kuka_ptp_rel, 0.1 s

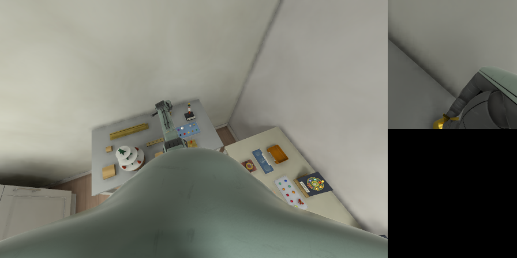R joints -20 31 53 -16 -48 7, 751 203 842, 6 -20 -98, 96 27 0, 0, tips 19 48 148, 22 68 150, 8 53 85, -14 48 75. Torso joints 755. Base. Camera 96 0 1718, 49 0 -87, -1 -100 0

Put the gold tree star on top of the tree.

PTP_REL {A1 0.00, A2 -0.27, A3 1.70, A4 0.33, A5 -1.38, A6 -0.51}
SET_middle({middle_x 0.0, middle_y 0.1, middle_z -1.1})
